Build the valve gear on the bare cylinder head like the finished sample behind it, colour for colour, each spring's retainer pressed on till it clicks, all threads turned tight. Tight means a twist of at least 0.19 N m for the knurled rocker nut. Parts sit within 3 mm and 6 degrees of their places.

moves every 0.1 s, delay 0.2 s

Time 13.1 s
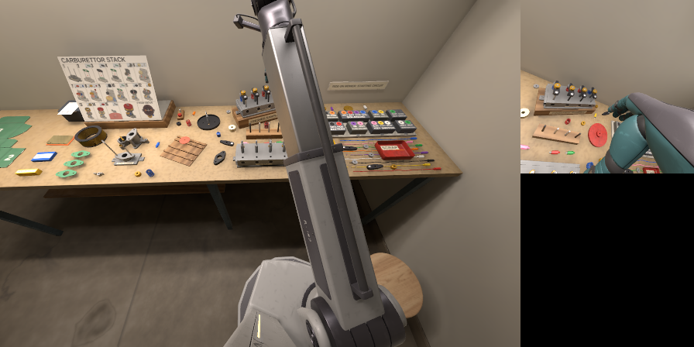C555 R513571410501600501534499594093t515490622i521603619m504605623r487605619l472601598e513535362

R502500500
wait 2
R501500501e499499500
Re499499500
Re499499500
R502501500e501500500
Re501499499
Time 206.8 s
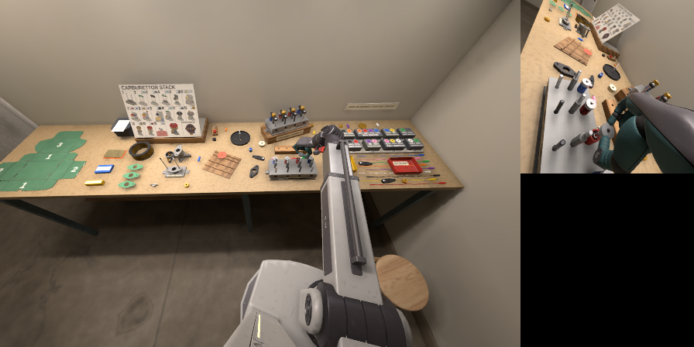C555 R555679407501600500424501565004t518529605i518564605m507533570r492528564l483531556e573626366

R501501500
hold
hold
hold
hold
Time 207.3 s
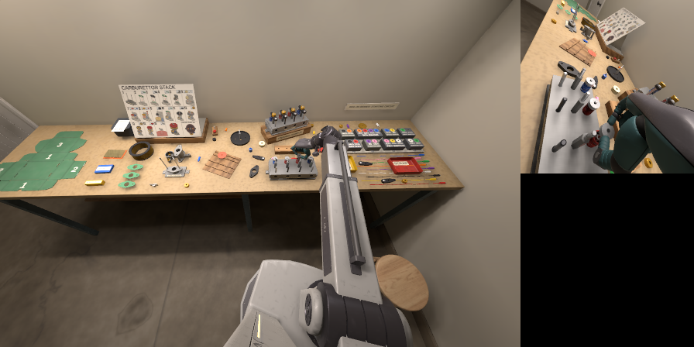C555 R554681407501600500422500562004t518529605i518564605m507533570r492528564l483531556e573629368

hold
hold
hold
R502500500
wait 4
R503500499
R503501499
R502502499
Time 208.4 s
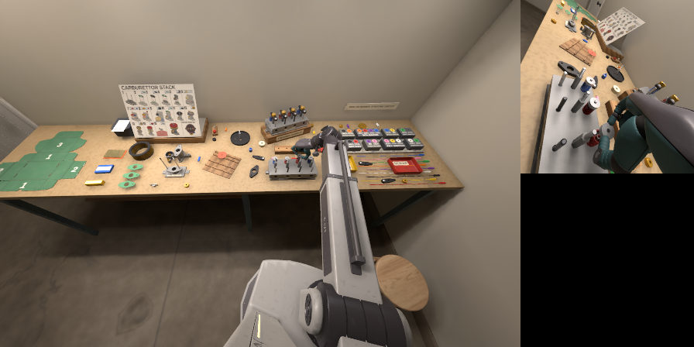C555 R554681407501600500422500562004t518529605i518564605m507533570r492528564l483531556e573629368

R501503500
R501503500
R501503500
R501502500
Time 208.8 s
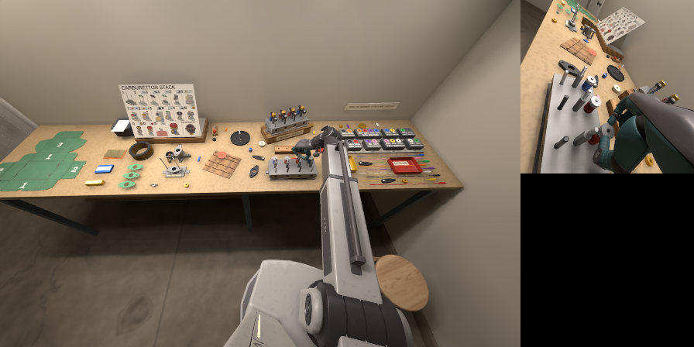C555 R555682407500600500422500562004t518529605i518564605m507533570r492528564l483531556e574630368

R501503501
R501504501
R501504500
R501504500
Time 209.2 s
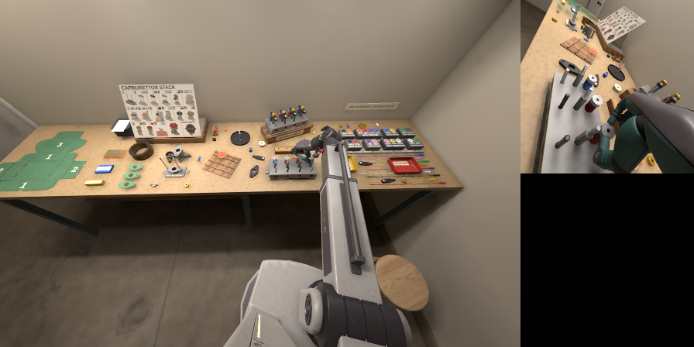C555 R555684407500600500422500562004t518529605i518564605m507533570r492528564l483531556e574631368

R501504500
R501503500
R501502500
hold
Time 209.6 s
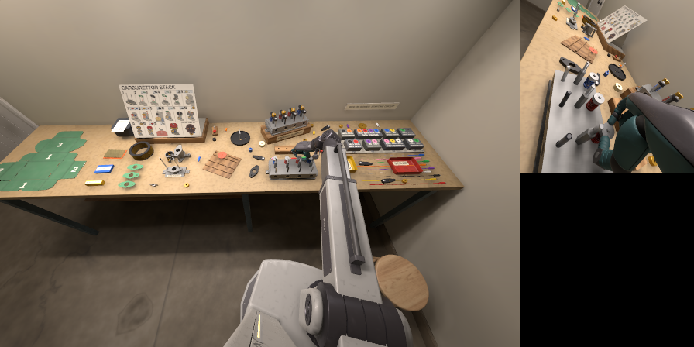C555 R555686407501600500422500562004t518530605i518564605m507533570r492528564l483531556e574633368

hold
Rt500502499i500497499
Rt501500500i500499500r500500501
Rt500499500i500501500r500500501
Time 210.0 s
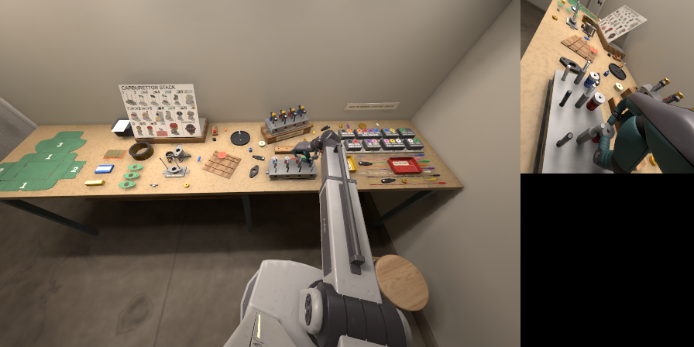C555 R555686407501600500422500562004t518530604i518564605m507533570r492528564l483531556e573633368

Rr500500499
R501498500t500498500i500501500r500500499
R502496500t500498500i500501500
R502493500t500496500i500504500
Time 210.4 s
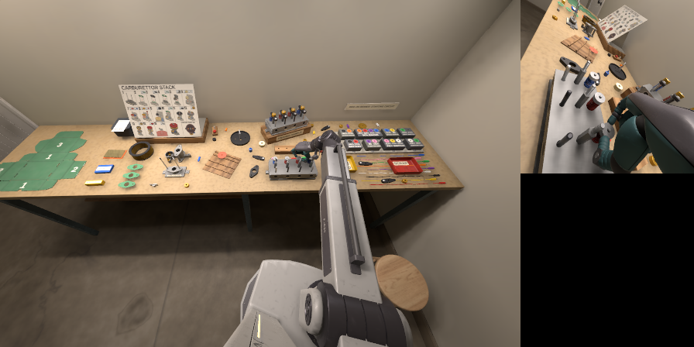C555 R555686407501600500422500562005t518529604i518566605m507533570r492528565l483531556e573633368

R502492500t500497500i500503500
R502495500t499499500m500501506r500500503l500500504
Ri499501500m500501511r499501506l500500505
Rm500502511l500501509
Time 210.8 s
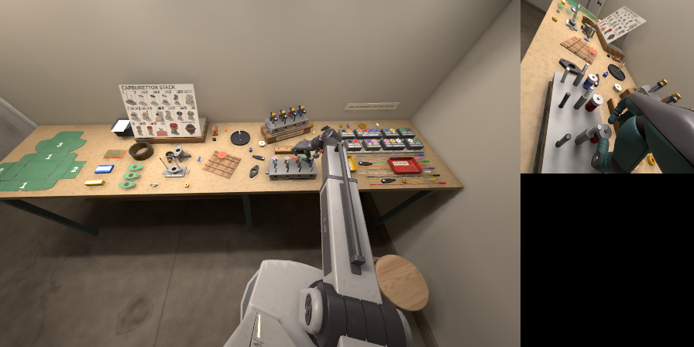C555 R555683406501600500422500562011t518525604i518569605m507533570r492528565l483531556e574631368

Rm499503508r499502508l500500506
Rt500502500i500498500m499503507r499502508l499502509
Rt501505500i501495500
R501501500r500501503
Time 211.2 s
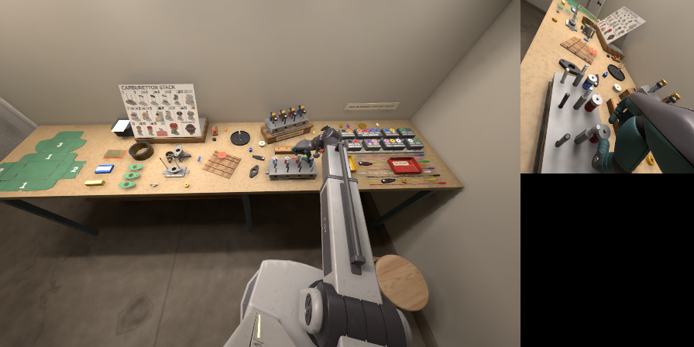C555 R555683406501600500422500562012t517525604i517570605m507535582r492529572l483531564e574631368

Ri500495499
R501501500t500502500i501495499
R501501500
R501501501t499502500
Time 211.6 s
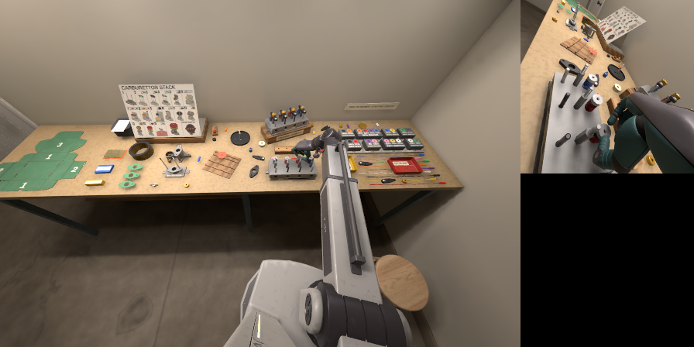C555 R555683406501600500422500562006t518530604i518565605m506536587r491531578l482532570e574631368

R501501501t500503500i500499500
R501501500t500501500
R501503500t500503498i500495498m500499499r500500498l501500500
R501505500t501507495i501491495m500498496r500499496l501499497
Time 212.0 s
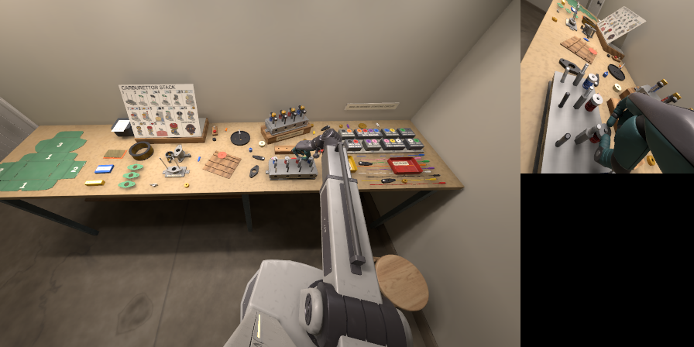C555 R555684407500600500422500562001t517533604i519561604m506536587r491531578l482533570e574632368

R502507500t501508496l502499496
R502508500t501505498i501495498m500498496r500499496l502499496
R502508499t500501501i500497500m501498496r500499496l502500496
R502510499t500499503i500498502m501499496r500499496l501499496
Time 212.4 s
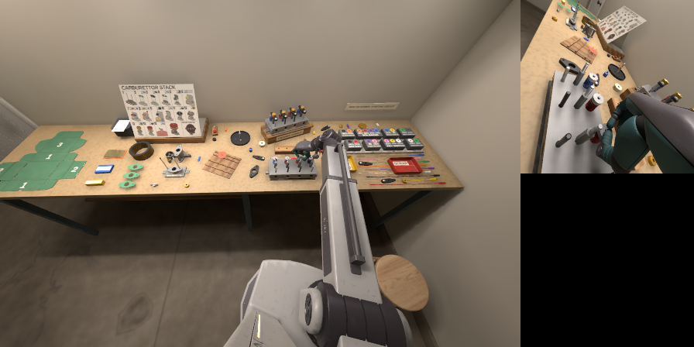C555 R555685407500600501422500562000t518539600i520556600m506535583r491530576l482532567e574632368

R502512499t500498503i500499502m500499496r500499496l501499496
R502514500t500497503i499500503m500499496r500499496l500500497
Rt500496503m500500498r500500497l500501500
Ri499501504m500501501r500501499l500501503
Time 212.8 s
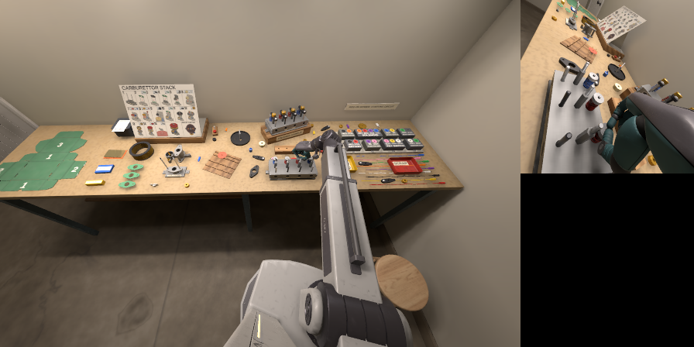C555 R555686407500600501422500563000t517539600i520556600m507533579r492529572l484531562e574634368

R502513499m500501503r500501501l500500504
Rt500497504m500501504r500501502l500500505
Rt500498503i499501503m500501502r500500501l500500502
R503509499t500499501i500500501m500500499r500500499l500500499
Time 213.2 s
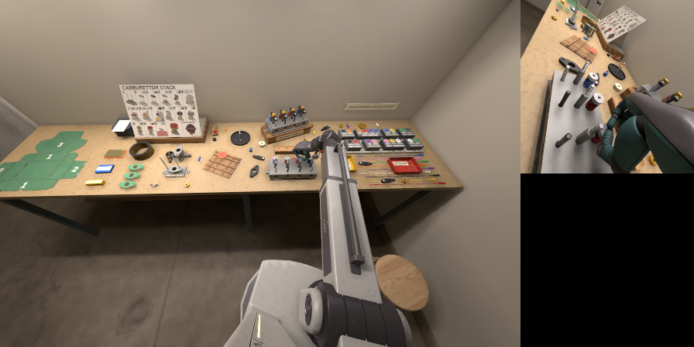C555 R555686407500600501422500563000t517538599i520555599m507533578r492530571l483531562e574634369

R503503499t500499500i500501500m500499497
R502489499m500499498
R502472499t500498501i500501501
R501463499t500496502i499505503m500501503r500500501l500500502
R501465500t500491505i498509504r500501503
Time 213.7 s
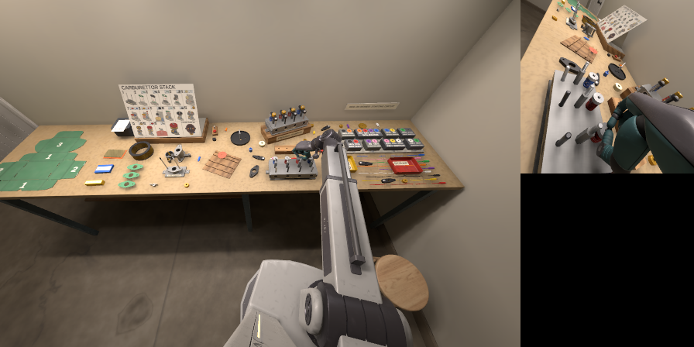C555 R555684407501600500422500562000t517537599i520556599m507533578r492530572l483531563e574631368

R501479500t499489505i497512504m499502505r500500504l500501504
Rt499491504i498510503r500501503l500502504
Rt500495500m500501503r499501503l500501505
Rm500501503
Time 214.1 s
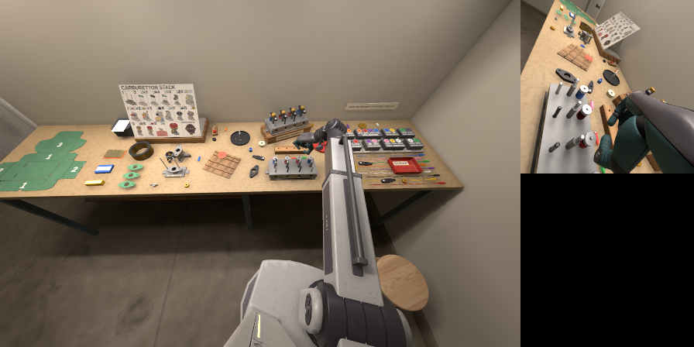C555 R555670406501600501422500562006t517529603i518565603m507534581r492530574l483531565e574620368

R501499500l500500503
R501494500m500501502
R501489501
R501492501
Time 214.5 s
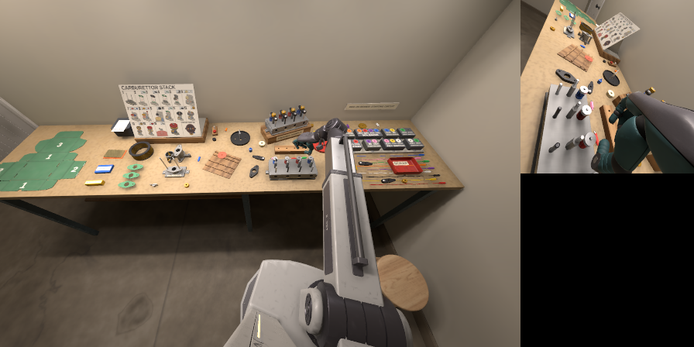C555 R555670406501600500422500562014t517524604i517571605m506536585r491532578l482532569e574620367

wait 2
Ri500500501
R501500500t500498504i500504506m499502504
Rt501490512i499514513m498513521
Rt500478516i503524513m498536533
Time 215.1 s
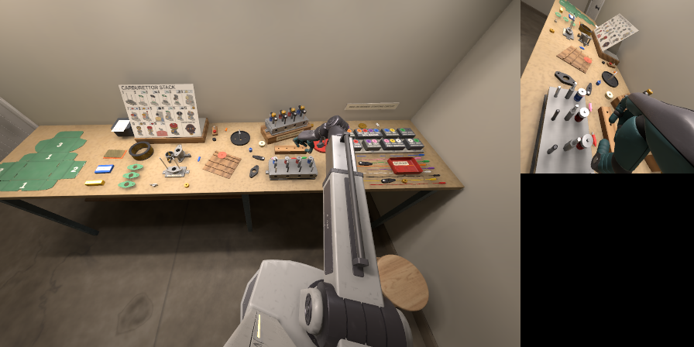C555 R555667407501600500422500562015t517524603i517571605m507536586r491532578l482532570e574617368

Rt499472513i506526507m500556530
Rt498477507i505515502m502552516
Ri504507499m502534503
Rt499495500i502503499m501515499
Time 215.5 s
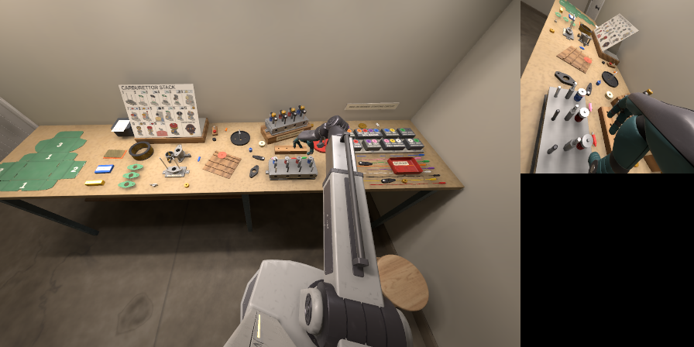C555 R555667407501600500422500562064t517503620i520595620m504570620r491532578l482532570e574617368

hold
R499500501500501500500t499501500i501500501m500499500
R490500504500505500500t499505500i500496502m500494500
R478500507500510500500t500508500i500493502m500491500
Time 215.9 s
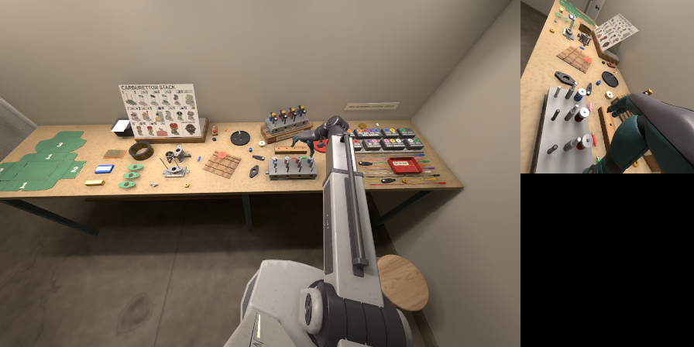C555 R555667407501600500422500562093t516491622i523603619m506604623r491532578l482532570e574617368

R466501510499517500500t500510500i500491503m500489500
R458501512500521500500t500510500i500491502m500489500
R454501513500523500500t500511500i500492502m500489500
R453501513500524500500t500511500i500492501m500489500
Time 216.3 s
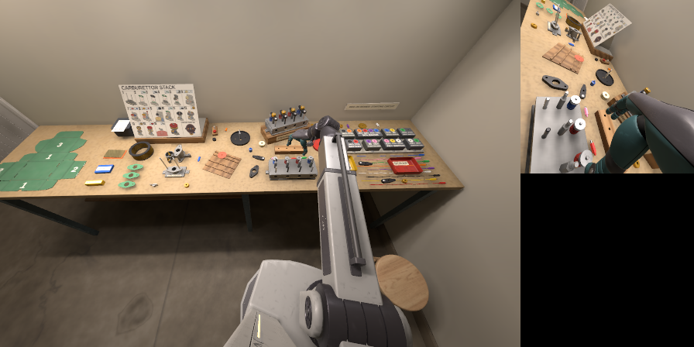C555 R546667409501600500433501574082t515498622i524596621m506595623r491532578l482532570e564617367

R454502514501524500500t500509500i500491501m500489500
R455505514501524500500t500507500i500490500m500495500
R456511513500524501500t500505500i500491500m500495500
R458518512500524501500t500505500
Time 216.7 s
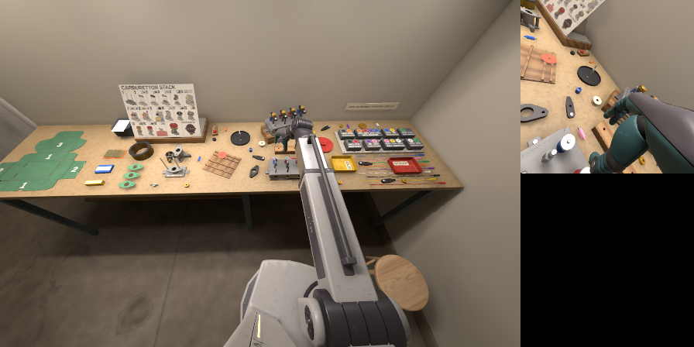C555 R525668415501600500463501593057t515511622i524585623m506581623r491532578l482532570e540618366

R465528511501524500500t500500499i500499500
R472536509501524500500t500500499i500499500
R481541506500523500500t500501500
R490541503500521500500
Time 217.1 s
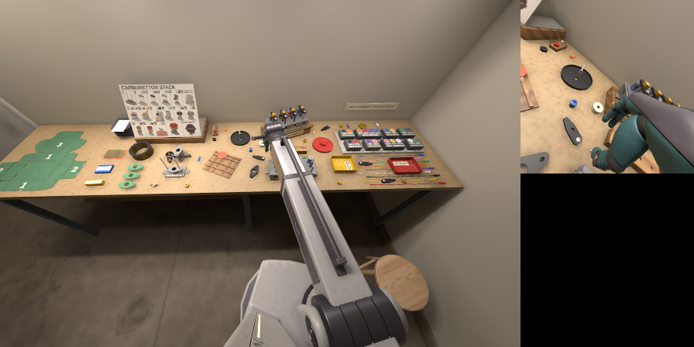C555 R507676421500600500498500600044t515517622i524577623m506576623r491532578l482532570e517625369

R497534501500514500500t500501500i500498500m500499500
R500524500500506500500t500507499i500495500m500496499r500499497l500500499
R501512500500502500500t499501500i500500499m500501500r501500500l500500501
Ri500502500m500501500
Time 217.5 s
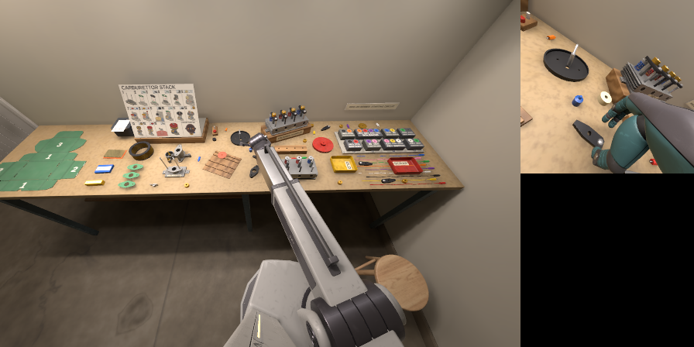C555 R501693423500600500527500596043t516518622i524576623m506576623r491532578l482532570e505639371

Rm500502500
Rt500499500l500501501
Rr499500500
hold
hold
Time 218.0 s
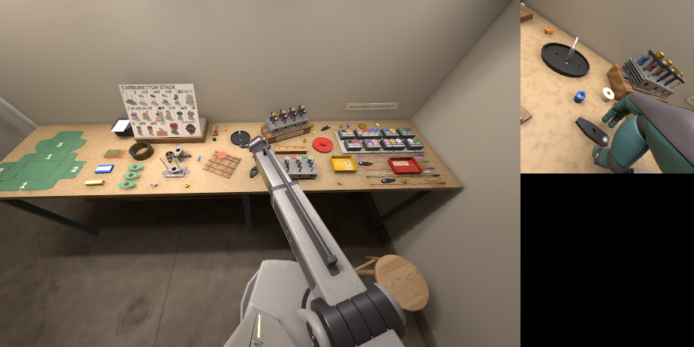C555 R501696423500600500529500596042t515519622i524576623m506576623r491532578l482532571e504642371

R501501501t500504500i500496500m500497500
R499502502t500505499i500495499m500498499r500499499l501500500
R498503503t501518496i499489499m500492498r500499496l501499497
R497503503500501500500t500501500i500499500m500499500r500500499l501500500
R498504503t501507499i500496500m500496500r500500498l501500499
R500505502t500492502i501504500m500502501r500500501l500501502
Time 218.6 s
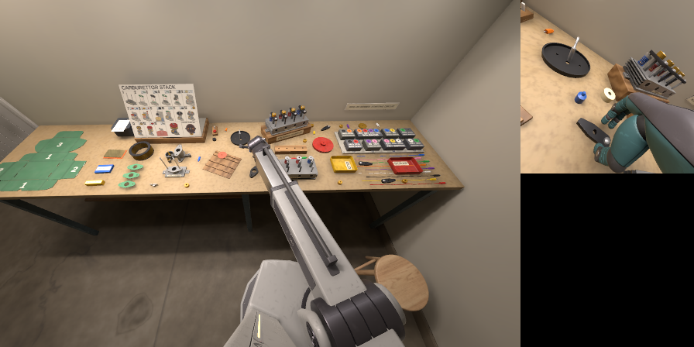C555 R500697423500600500529500596030t515526621i523570623m506572622r491531578l482532570e503643372

R500505501
R500505501
R500505501
R500505501
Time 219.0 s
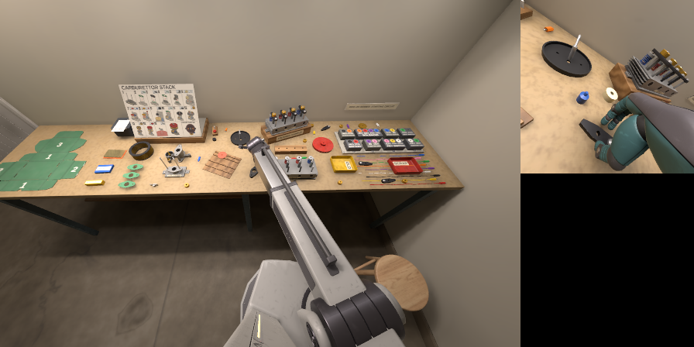C555 R499699424500600500530500595031t515525622i524571623m506571622r491531578l481532570e502645373

R501505501
R501505500
R501506500
R501500500l501500500
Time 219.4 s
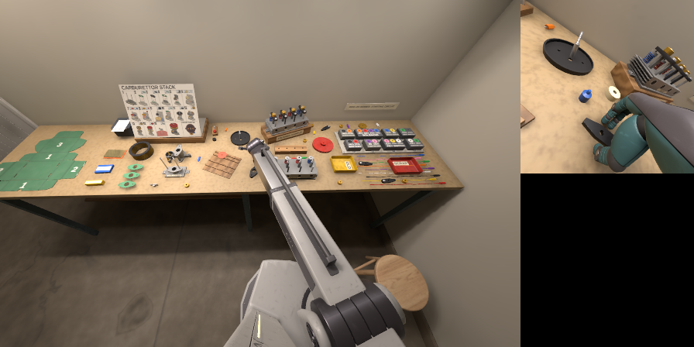C555 R499702424500600500530500595034t515523622i524572623m506572622r491531578l481532570e502647373

hold
hold
hold
hold
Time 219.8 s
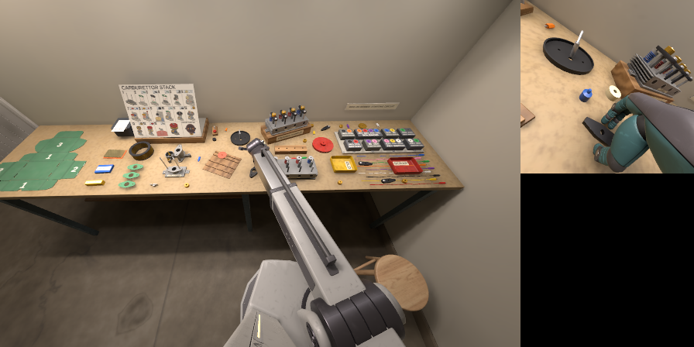C555 R499702424500600500530500595035t515522622i524572623m506572622r491531578l481532570e502647374

hold
Rt500501500i500501500
R501501500t500505500i500497500m500496500
Ri500497500
R501502501m500496500
Rt500505500i500497500m500496500
Rm500496500
Rt500506499i500497500m500501500
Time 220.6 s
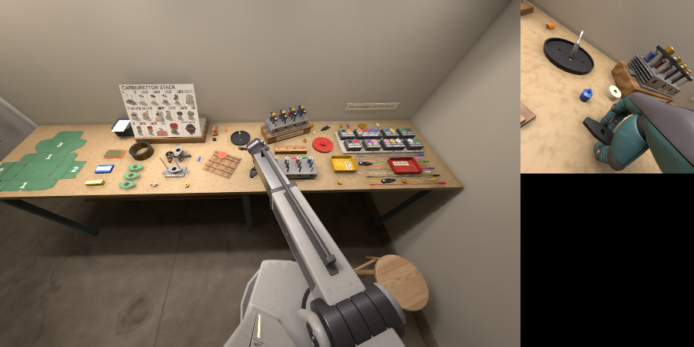C555 R499702424500600500530500595030t515524622i524570623m506569622r491531578l482532570e502647374

Rt500507499i500497500
Ri500497500
Rt500505500i500497500
Rt500505500i500502500
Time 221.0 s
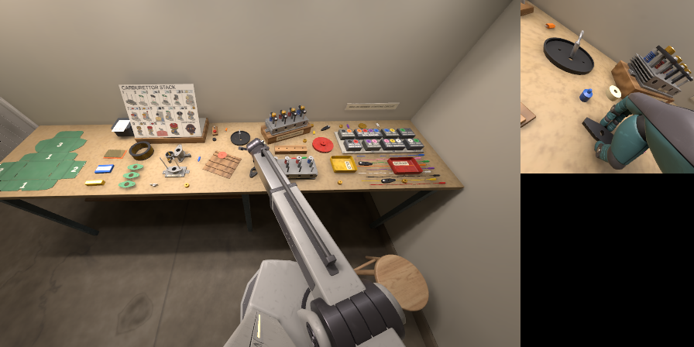C555 R499702424500600500530500595024t515527622i524566623m506568622r491531578l482532570e502647374

Rt501506499i499499500m500498500r500500499
Rt501512496i499495499m500495499r500499496l501499497
Rt502517493i499491498m500492497l502499496
Rt502515495i499492498r500499496
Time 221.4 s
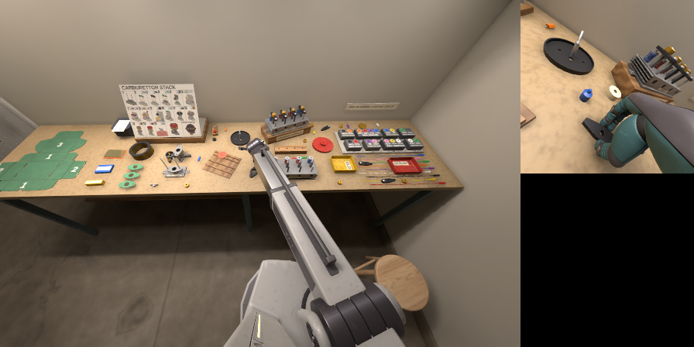C555 R499702424500600500530500595024t515529622i524567623m506568623r491531578l482532570e502647374

Rt502515495i499491498m500493498r500499496l502500496
Rr500499496l501500496
Rr500499496l501499496
Rr500499496l501500496
R501500500r500499496l501500496
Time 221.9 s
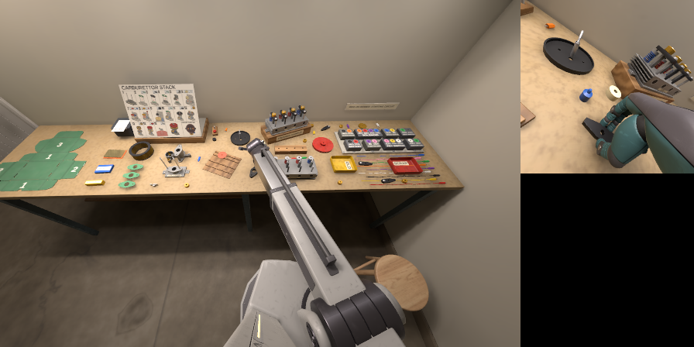C555 R499702424500600500530500595019t515531621i524565623m506565622r492530573l483531564e502647374

R501494500r500499496
R501485500500502500500r500500496l500500497
R502473500500510500500
R503464499500519500500r500500497
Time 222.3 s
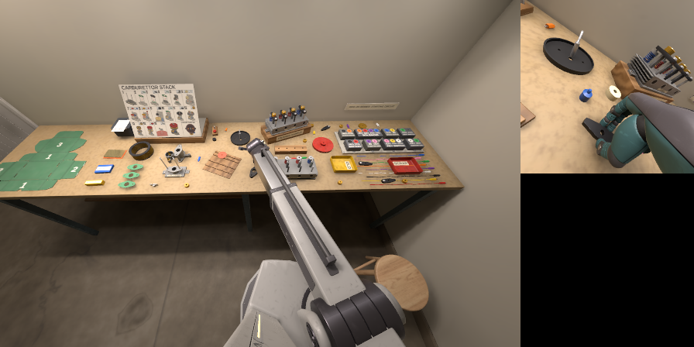C555 R499701424500600500530500595019t515531621i524565623m506566622r492528568l483531559e502646373

R505455495500527500500
R509450491500532500500r500500497
R515452483500534499500
R522458475499535499500
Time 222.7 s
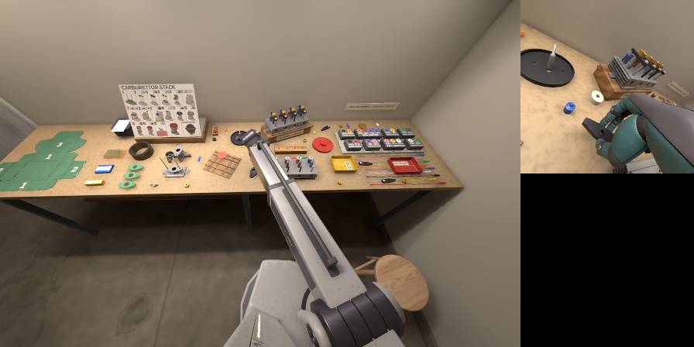C555 R500686423499600500554500584019t515531621i524565623m506566622r492528565l483531557e497634374

R529473467499534500500
R534486461499534500500
R534495460499533499500
R531500464499529499500
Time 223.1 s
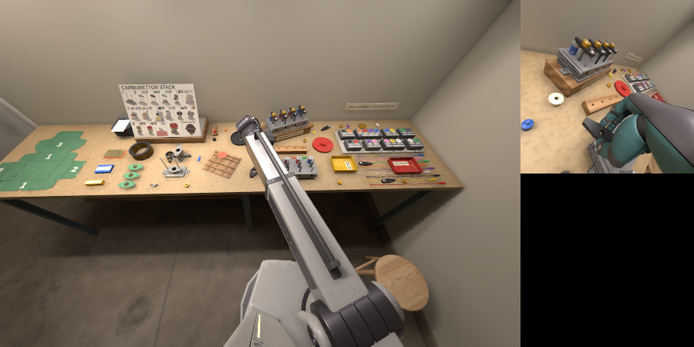C555 R508669413499600501588500547019t515531621i524565623m507566622r492528564l483531556e495619373

R523507474499521499500
R514511485499513499500
R507507494499506500500
R503502498499502500500
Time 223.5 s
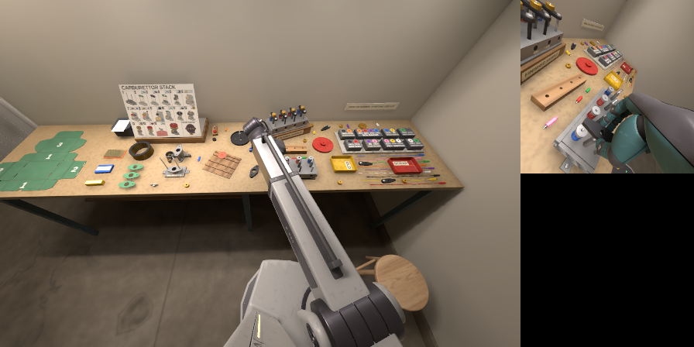C555 R521669397500600502600500507019t515531621i524565623m507566622r492528564l483531556e502619368

hold
hold
hold
hold
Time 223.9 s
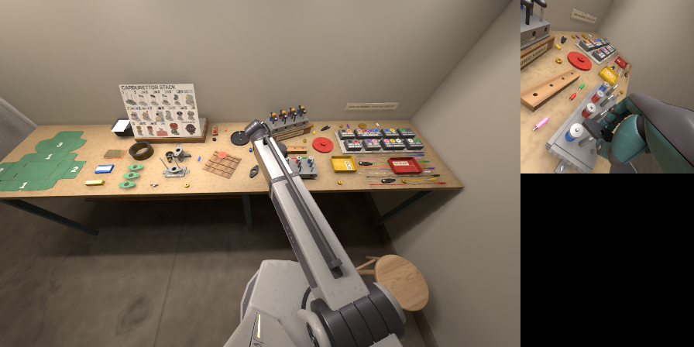C555 R522671396500600501600500501019t515531621i524565623m507566622r492528564l483531556e503621368

hold
R501500501
R500500502500498500500
R500500502
R500501501
R501502501
R501503501
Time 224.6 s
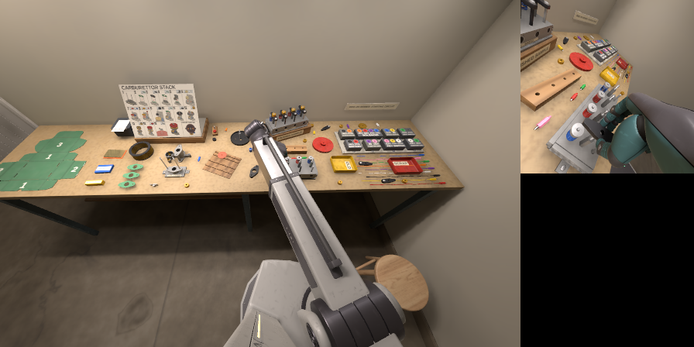C555 R522671396501600500600499503019t515531621i524565623m507566622r492528564l483531556e502621368

R501503500
R501504500
R502504500t503514496i498491498m499493497
R502504500
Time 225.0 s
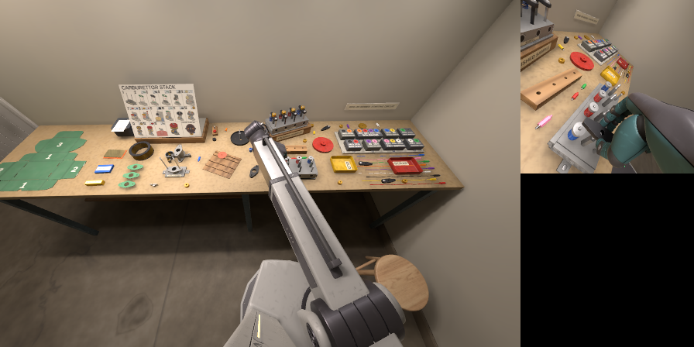C555 R522673396500600500600500503019t515531621i524565623m507566622r492528564l483531556e502622368

R501504500
R501504500
R502504500
R502505501
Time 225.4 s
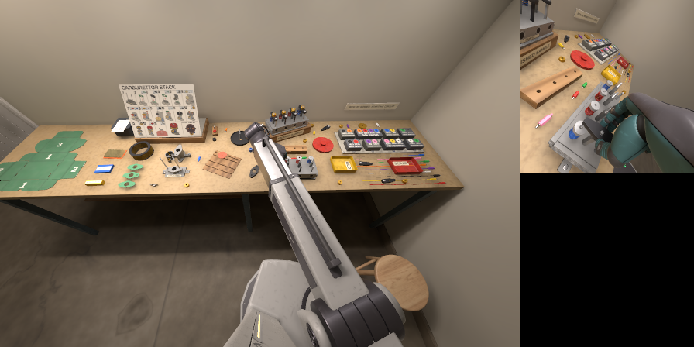C555 R522675396500600501600500503019t516530622i523565623m506565622r492528564l483531556e502624368

R501505501t501515495m500495498
R501504500
R501504500
R501504500
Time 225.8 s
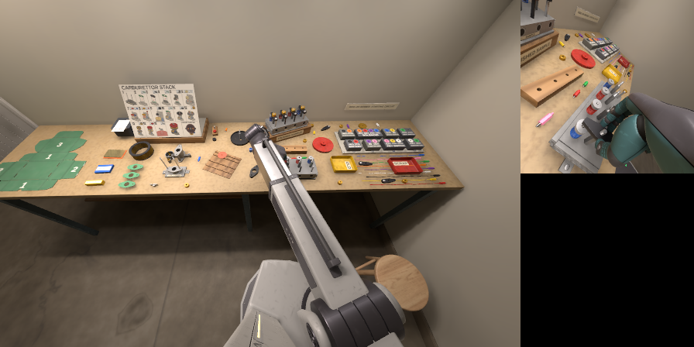C555 R522677396500600501600500503019t516530622i523565623m506564622r492528564l483531556e502626368

hold
R501499500
hold
hold
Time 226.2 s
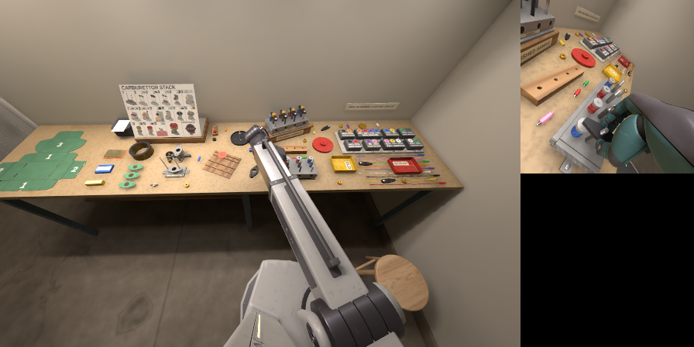C555 R522678396500600501600500503019t515530622i523565623m506565622r492528564l483531556e502627368

hold
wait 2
R502500501t501510497i499494499m500496499
R502500501500499500500t500502500i500499500m500499500r500500499
R501500500t500499500i500501500m500501500r500501500
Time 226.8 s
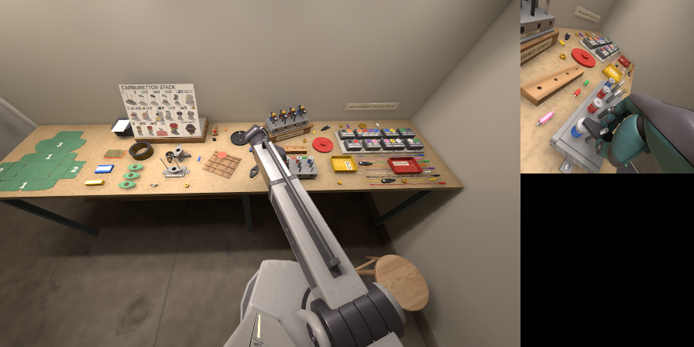C555 R522678396500600501600500503019t515530622i523565623m506565622r492528564l483531556e502627368

Rr499500500
R501500500500501501500t500499500i500501500m500501500r500500499
R501498500i500501500m500501500r500500499
R501495501500500500500t500496500i500504500m500504500
